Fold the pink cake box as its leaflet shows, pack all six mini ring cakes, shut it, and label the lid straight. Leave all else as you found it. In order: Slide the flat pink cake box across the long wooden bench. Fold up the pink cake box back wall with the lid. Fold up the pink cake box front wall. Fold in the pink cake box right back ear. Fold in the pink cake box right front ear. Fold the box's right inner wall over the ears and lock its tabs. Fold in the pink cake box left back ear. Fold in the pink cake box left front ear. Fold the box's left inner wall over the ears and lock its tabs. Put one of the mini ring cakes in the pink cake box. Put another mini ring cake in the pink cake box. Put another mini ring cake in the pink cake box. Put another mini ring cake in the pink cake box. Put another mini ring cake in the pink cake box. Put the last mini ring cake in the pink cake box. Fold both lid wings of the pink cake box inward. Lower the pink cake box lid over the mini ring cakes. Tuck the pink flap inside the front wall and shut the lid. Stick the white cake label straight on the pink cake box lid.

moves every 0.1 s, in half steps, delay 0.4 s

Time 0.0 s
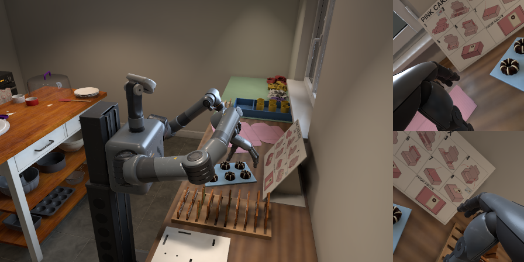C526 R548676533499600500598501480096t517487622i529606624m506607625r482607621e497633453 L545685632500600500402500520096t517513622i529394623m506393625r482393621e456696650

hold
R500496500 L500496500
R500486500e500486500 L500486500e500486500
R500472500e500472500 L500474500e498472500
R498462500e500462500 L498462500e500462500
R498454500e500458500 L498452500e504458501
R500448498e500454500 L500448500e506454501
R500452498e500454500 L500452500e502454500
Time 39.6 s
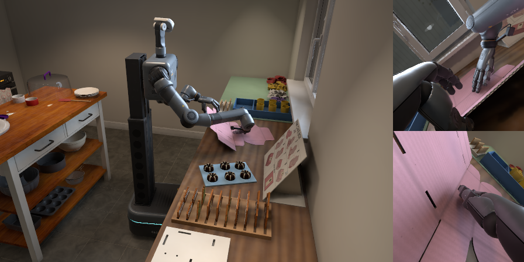C526 R573727674502600502505498600029t558603574i533643595m506654600r478643599e490668631 L531688709540591492411541518056t517489623i527417625m506417625r484417621e445691784

Ri500499505m500482517 L541476501t500498500
R495520493i500498505r500500499 L490512500
L443544500t499499500e433502526
Ri500499502m500481518r500500499 L428560503t499500500
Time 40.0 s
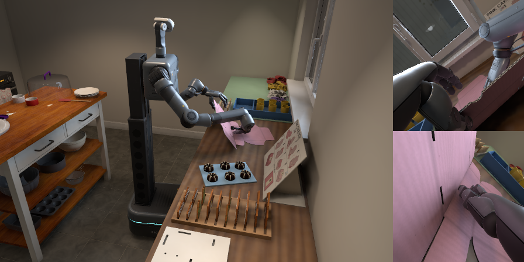C526 R574727674502600502505498600030t558603574i534645590m506655599r478645597e490668631 L544677708540591492410541518054t517487623i527417625m506417625r484417621e466692782

R495520493i500497505m500481518 L432568502
Ri500498503m500481518 L441574499t500501500
Rm500480518r500500501 L443572500
Ri500499500m500481517 L433558500t500501500
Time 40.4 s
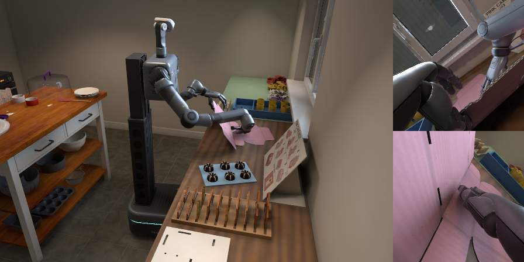C526 R573727674502600502505498600029t558603574i534644594m506654600r478644597e490668631 L535684709540591492410541518054t517487624i527417625m506417625r484417621e456692787

L436538500t500501500e463484529
Rm500481517 L465518501e484490517
L494506499
Ri500502497
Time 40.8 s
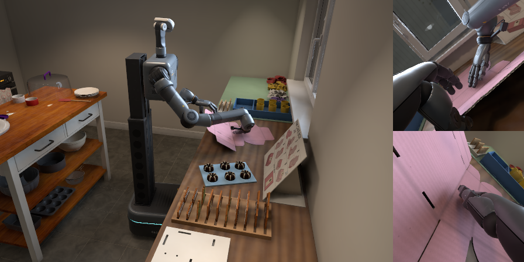C526 R573727675502600502505498600028t558603574i533641599m506653601r478645597e490668631 L520699709540591492411541518055t516488624i527417625m506417625r484417621e443688796

Ri500502496
Ri500502496
Ri500502496
R496520491i500502495m500481516 L504500499
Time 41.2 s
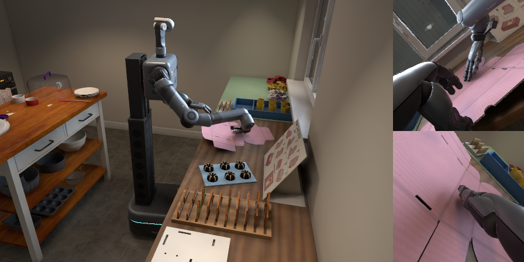C526 R573727675502600502505498600027t558603574i533641599m506653601r478644597e490668631 L515701709540591492411541518056t516489624i527417625m506417625r484417621e441687798

hold
Ri500503494
Ri500501500
Ri500500502m500481517
Ri500498504
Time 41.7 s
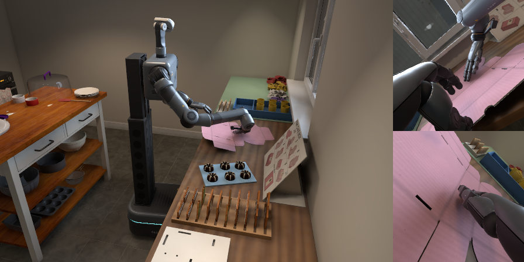C526 R573727675502600502505498600028t558603574i533642596m506653601r478644597e490668631 L516701709540591492411541518056t516489624i527417625m506417625r484417621e441687798

R497510497i500498502 L502510500501490504500
R498494508 L502524502502478509500
R498466498489504504500 L500538502501474515500
R500438473491506504500m500484512 L498546502502478519500
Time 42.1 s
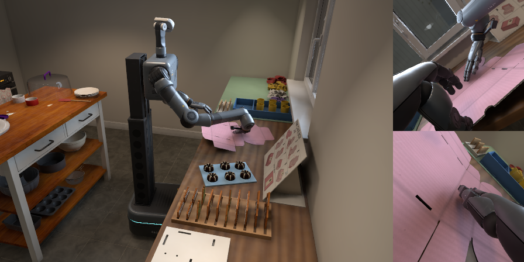C526 R573727675502600502505498600029t558603574i533644596m506653601r478644597e490668631 L516701709540591492411541518056t516489624i527417625m506417625r484417621e441687798

R504434446496512501500m500490507 L496548501503486525500
R506446426498520500500m500510493 L494548501502494529500
R505460413500524500500m500514489 L496542501501500531500
R507462410502524500500m500514488 L502532500501500533500e517508479
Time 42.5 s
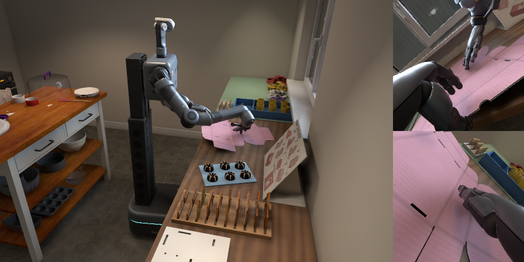C526 R573721674500600499506501600020t558603574i533642597m506637616r478644597e490667630 L515707709533594498406533504056t516489624i527417625m506417625r484417621e438688792

R511468412502524498500m500508492 L515516499501500531500e543514481
R517478414501524496500m500507493 L529502500500500529500e557514482
R528494418500524492500 L539500500500502520500e564512489
R539512425499524485500 L546504498e567508500
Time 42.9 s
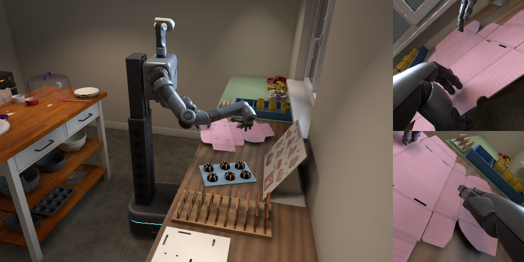C526 R575709655500600499523501597024t558603574i533642596m506646609r478644597e485663619 L514718710508600500400508500056t516489624i527417625m506417625r484417621e437690784

R547530435498522481500 L535512499e553504511
R549544443498520479500 L516522501e530498515
R543564464498514473500 L504520501500500500500e514498513
R533584489497506469500
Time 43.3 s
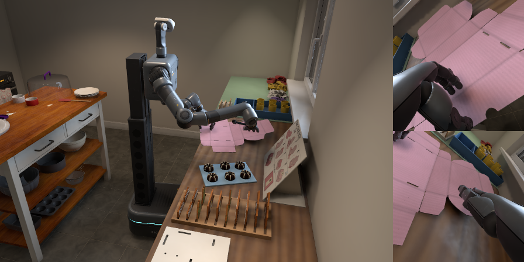C526 R581707637506600499541498591028t558603574i533642596m506652602r478644597e483661616 L521719710493600500400493501056t516489624i527417625m506417625r484417621e451692782

R520570502499502477500 Lm500497501
R509534504 Li500497500m500497501
Li500496500m500496501
Li500495501
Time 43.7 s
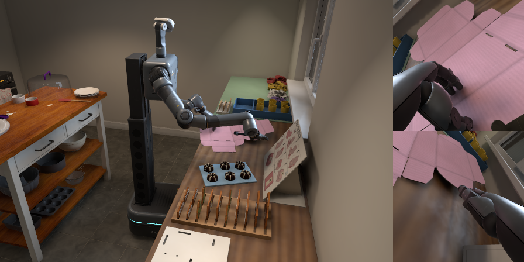C526 R591720629525597497549490586028t558603574i533642596m506653602r478644597e484665620 L523720709495600499400495501054t516489624i527419624m506419624r484417621e455692784

Lm500495501
Li500495501
R504504499 Li501494500m500495501
R506504499
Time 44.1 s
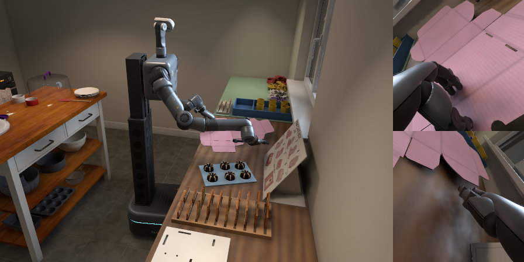C526 R592724630529596497549488586028t558603574i533642596m506653602r478644597e483666621 L523720709495600499400495501054t516489624i527419624m506419624r484417621e455692784

hold
Li501493501m500495502
hold
hold
Li501492500
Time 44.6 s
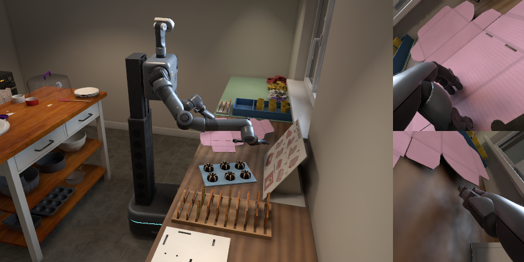C526 R592724630529596497549488586028t558603574i533642596m506653602r478644597e484666621 L523720709495600499400495501055t516489624i527419624m506417624r484417621e455692784

L502518502
hold
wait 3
R512518529504494491500
R518530557510488484500
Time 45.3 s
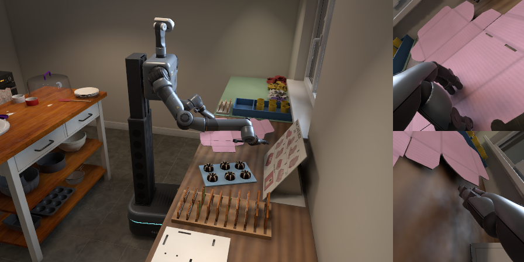C526 R592724630529596497549488586028t558603574i533642596m506653602r478644597e484666621 L523720709495600500400495501056t516489624i527417625m506417624r484417621e455692784

R519530572512486484500
R522518570511486486500 Lm500495502
R518506569511484486500
R509494561510484484500
R493470541504488480500
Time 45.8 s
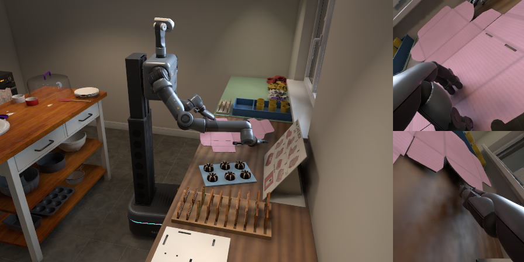C526 R595728640538593505542479588028t558603574i533642597m506653602r478644597e485669626 L523720709495600500400495501056t516489624i527416625m506417624r484417621e455692784

R479448520500492482500 Li500496499
R473438511496492481500 Lm500494501
R469436512494492478500 Lm500494502
R463438512494492478500 Li500500501
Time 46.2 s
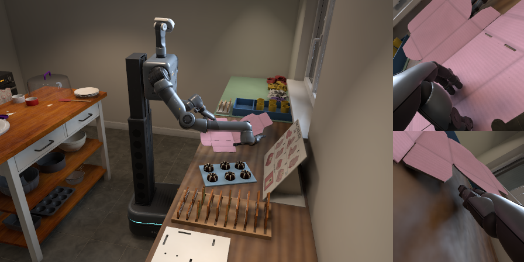C526 R597726653548586515528469591028t558603574i533642597m506653602r478644597e484672630 L524720709495600500400495501056t516489624i527416625m506418625r484417621e455692784

R454442513493490476500e437508472 Li500501501m500493502
R447450509492490480500t499500500 Li500502501
R437458509495492487500t499501500 Li500502500
R431468505495492493500 Li500503500
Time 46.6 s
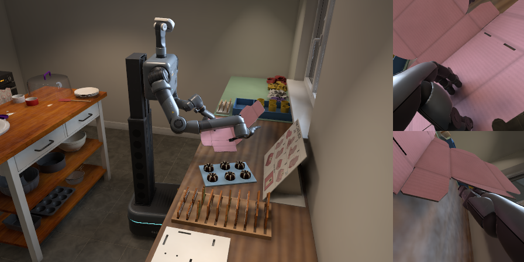C526 R590711655560578515518468593028t558603574i533642597m506653602r478644597e471676624 L524720709496600500400496501057t516489624i527413624m506418624r484417621e455692784

R425478504496492499500t501500500 Li500504500
R422490501497494505500t502499500 Lm500492502
R422500501495494511500 Li500505500
R426510500497494516500t504499499
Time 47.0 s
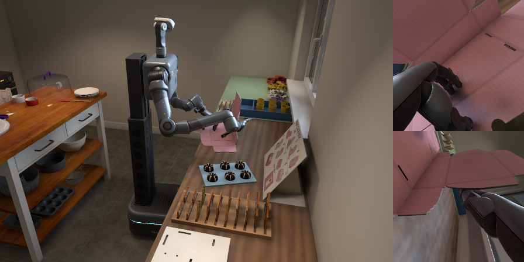C526 R576702657568571516508471595027t556604574i533642596m506653602r478644597e456677618 L524720709496600500400496501057t516489624i527413625m506418624r484417621e455692784

R428522501498494520500 Li499506500
R434530502498496520500t503499499 Lm500491502
R453526502498498518500t503499500 Li499505500
R510502500501500506500
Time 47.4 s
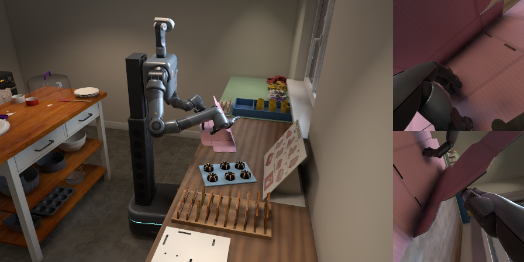C526 R559701657563576516506475597027t556604574i533642596m506653602r478644597e443674614 L524720709496600500400496501056t516489624i527415625m506418624r484417621e455692784

R568476498501500494500t508497500 Li500505500
R601474497502502490500t506498500
R607490497504506491500 L502518502
R603510496506510493500 Li500501500
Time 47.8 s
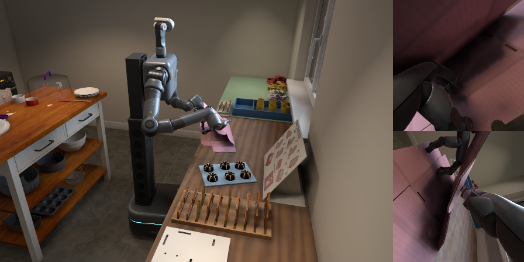C526 R550705657554583516508476597027t556604574i533642596m506653602r478644597e438673612 L523720709496600500400496501055t516489624i527418625m506417624r484417621e455692785

R594526490506512499500 Lm500490502
R581538468507512508500
R563544446505510515500 Li500500501
R539534423505506524500t498500500 Li500499500m500490502
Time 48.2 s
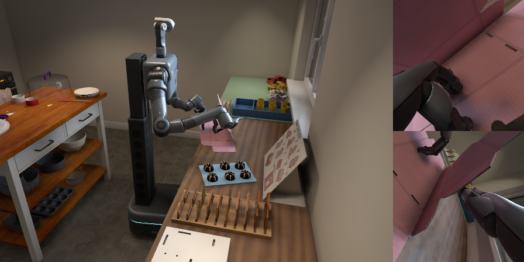C526 R572702656559579517510472596029t561602574i533642596m506653602r478644597e456674615 L524720709496600500400496501054t516489624i527420625m506418624r484417621e455692784

R514520407504506529500t498501500
R492508404501504533500t497501500 Li500498500
R474500412500502537500 Lm500489502
R446490439497498534500 Li500498500
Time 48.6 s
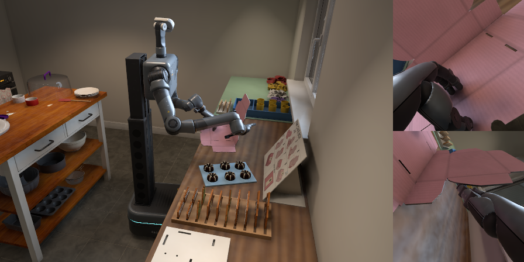C526 R585710646551585516520470593029t561602574i533642596m506653602r478644597e471671618 L523720709496600500400496501054t516489624i527419625m506417624r484417621e455692784

R419484466491492531500 Li500497500
R407480486490488528500
R405480496490486527500
R409486513489486524500 Li500497501
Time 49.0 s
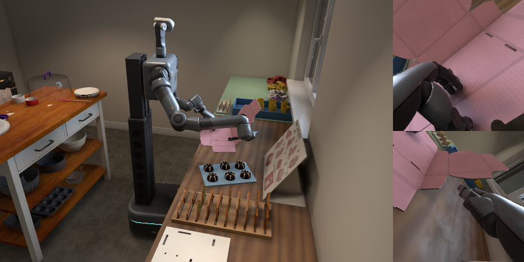C526 R578710628528595515527477593028t558603574i533642596m506653602r478644597e475664612 L523720709495600500400495501054t516489624i527419625m506417624r484417621e455692784

R421492536489486522500 Lm500490503
R449504567493486515500
R475516589494488509500 L502520502i500496500
R493524599495492505500 Lm500491502
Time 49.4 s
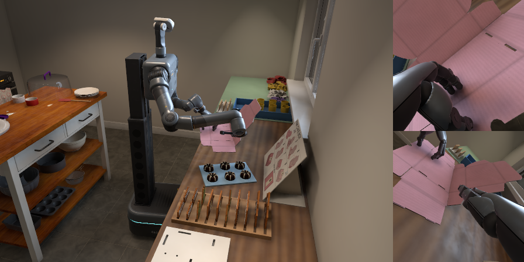C526 R556706626509599509521489597028t558603574i533642596m506653602r478644597e463661605 L523720709495600500400495501055t516489624i527418625m506416624r484417621e455692784

R498524602495492503500 L502520502
R500524604496492501500 L500518502
R501522597496492501500
R502512558 Li500499500
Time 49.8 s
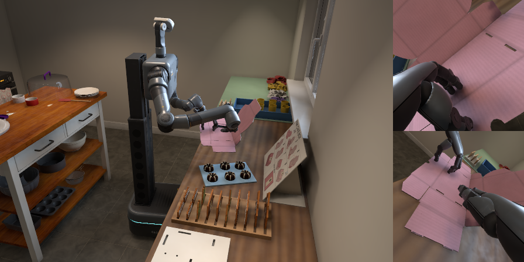C526 R547708643501600503514497599028t558603574i533642596m506653602r478644597e460663606 L523720709496600500400496501056t516489624i527416625m506417625r484417621e455692784

R502504519500498500500
Li500500499
R502502498 Li500501499
R505504505500500500500 L500516502501500504500
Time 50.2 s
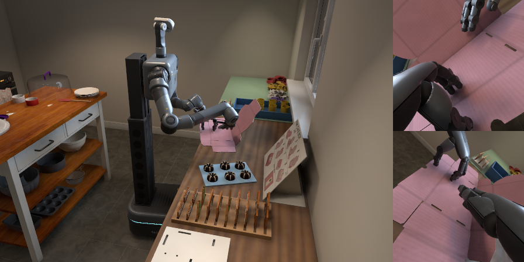C526 R546712662500600500508500600028t558603574i533642596m506653602r478644597e464667610 L523720709496600500400496501057t516489624i527415625m506417625r484417621e455692784

R509518533498498500500 L489502502499500496500i500501500
R512532560496494501500 L479488504499500485500
R509536561494494501500 L472484504499500477500
R506534546 L469488503498500471500m500506498
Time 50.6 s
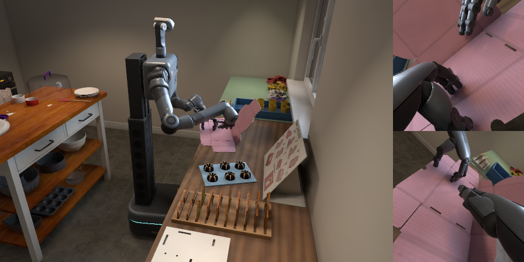C526 R546712662500600500508500600028t558603574i533642596m506653602r478644597e464667610 L523720709496600500400496501056t516489624i527416624m506416625r484417621e455692784

R500532527 L465494501499500469500m500509498
R499530512 L467500499499500469500
R499530504 L474506498499500469500
R500528500 L480514500500500471500e501492525
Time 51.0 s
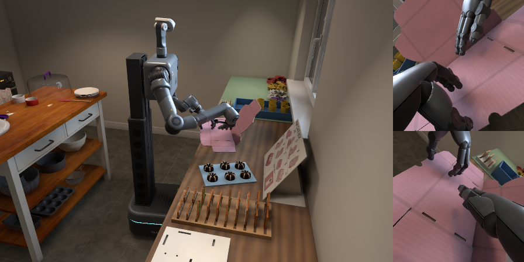C526 R548720674499600497505503600028t558603574i533642596m506653602r478644597e469670616 L519717710512599500401512501060t516489624i527416624m506408627r484417621e450691790

R502526492 L487530501500500480500e509496516
R499526487 L498540502499500487500
R498520489r500501499 L504528501
Rm500496505r500501499 L504512499
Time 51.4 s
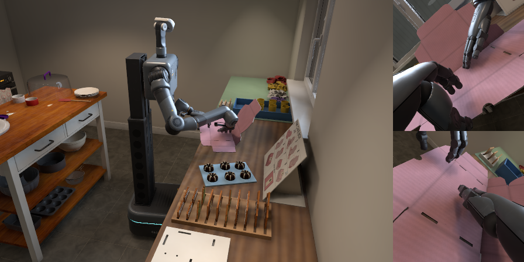C526 R548726676500600497505503600028t558603574i533642596m506654600r478644597e469672618 L513718710535594500406535501057t516489624i527416624m506416625r484417621e448689796

L502502498500500500500
Rm500495507r500499501
R499510496m500494507r500498502
R499512496i500498503m500492509r500498501
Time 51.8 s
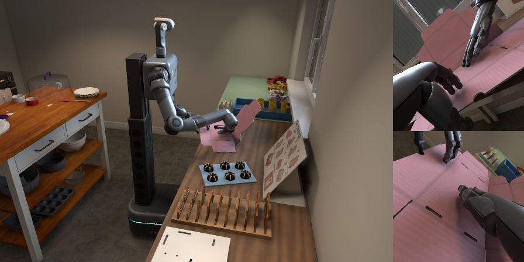C526 R548728675501600500505500600031t558603574i534644594m506658595r478647594e468673618 L513724710540591500409540501056t516489624i527416624m506416625r484417621e449688797

R499514496m500490511r500498502
R499516496i500497504m500489513r500496504
R499516496491500502500i499496505r500497503
Rm500488514
R497516493m500488514r500497503
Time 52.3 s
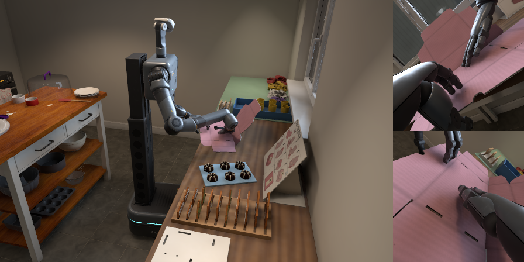C526 R548728675501600500505500600031t558603574i534645594m506658595r478646594e468673618 L513723710541591500409541501056t516489624i527416624m506416625r484417621e449688797

R497516493489500504500m500489512r500497503
Rm500488513
Rm500487514
R497518493i499496504r500497504 L513500499
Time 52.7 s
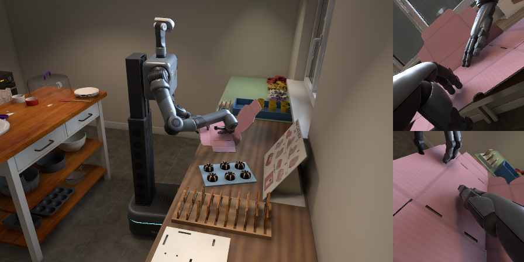C526 R548728675501600502504498600030t558603574i533644595m506657597r478644596e468673618 L513723710541591500409541501056t516489624i527416624m506416625r484417621e449688797

L531496499
Rm500487514r500498503 L537482500
Ri499496504m500486515r500497504 L527460500
L525446499t501498500
Rm500485516r500498503 L533444499t501495500
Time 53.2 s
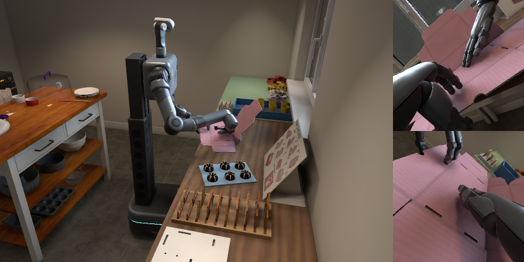C526 R548728675502600502504498600030t558603574i533643596m506656597r478644597e468673618 L516723710541591500409541501056t516489624i527416624m506416625r484417621e450689797

Ri499496506m500484517r500499501 L546450498t501492501e525506487
Ri499495506m500483517 L558458498t501489501e534506485
Ri499496504m500483517 L562472497t501488501e534504485
Ri499495505m500482517r500500501 L566484498t501488500
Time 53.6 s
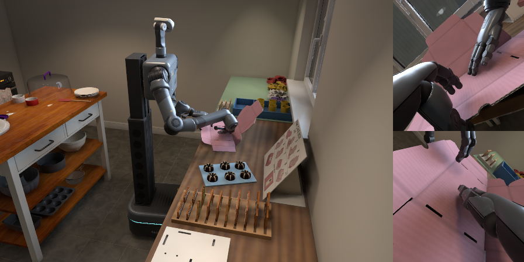C526 R549727675502600502505497600029t558603574i533643596m506656598r478643599e468673618 L521713710540591500409540501065t516497623i527416624m506416625r484417621e452689796

Ri500497503 L568498498t502487500
Rr500501500 L568512498t502487500
Rm500483516 L547516498t501499500i499506500m500506499r500506500
R496520491i500498502r500496504 L510512500500500502500t500501500i499512501m500511500r501511500
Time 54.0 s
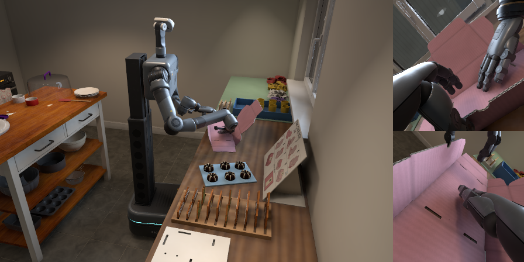C526 R549728675502600502505497600028t558603574i533642598m506655599r478643598e468673618 L532707710540592500408540501061t516494624i527416624m506416625r484417621e459690792

Rm500482516r500500499 L484510501t500503500i499512500m500512500r501512500
Ri500499502m500482516r500501498 L471510500501500504500i499512500m500512500r501512500
Ri500499501m500482516r500502497 L471510500501500504500i499513500m500512500r501512500
R496520489r500502496 L471510500501500504500i499512500m500512500r501511500
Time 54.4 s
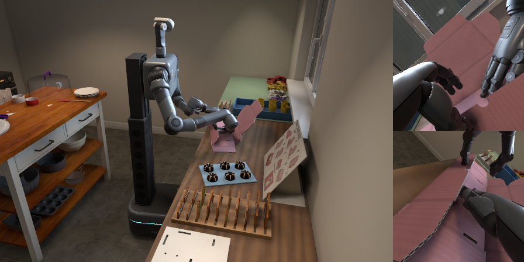C526 R549728675502600503505497600028t558603574i533642598m506654600r478643599e468673618 L540709710540592499408540501054t517491624i526422625m506421624r485422621e462690791

Ri500499501m500481517r500502496 L473510502501500504500t500491500i500500499m500499499r500502500e488498510
Rr500502496 L473508502501500504500m500495499
Rm500481517r500502495 L473508500499500506500t500486499i500500499m500499499r500501500
Ri500500499 L473506500499500506500t500489499i500504499r500504500
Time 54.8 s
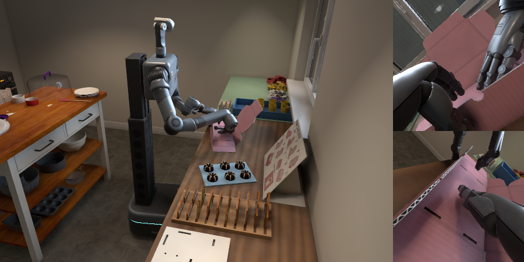C526 R549727675502600503505497600028t558603574i533641599m506654600r478643599e468673618 L533710710537593500407537501042t517495624i525437625m506436625r486437621e458690792

Ri500500499m500481518 L471506500501500504500t501490499i499506499m500505500r500505500
Ri500500499m500480518r500501500 L471508500501500504500t501491499i499506499m500505500
Ri500501498 L480506500t501492499i499506499m500505499r500501500
Ri500501498r500499502 L490504500t499500501i500497502m500500501
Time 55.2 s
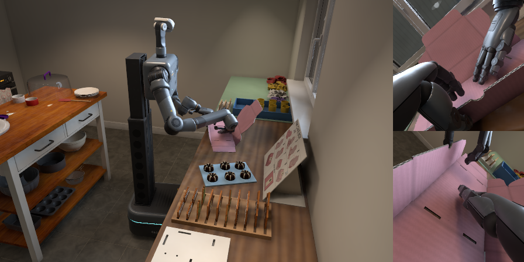C526 R549727675502600503504497600028t558603574i533641598m506654600r478644597e468673618 L527712711533594499406533501030t517483623i525437624m506435624r486438621e455690794

Ri500501497m500479519 L500502498500500502500t499497501i500498502m500501501
Ri500501497 Lt499492501
Ri500501496 L502500498t500494500i500504500m500505500r500505500
Ri500502495m500478519 Lt500494500i499505500m500505500
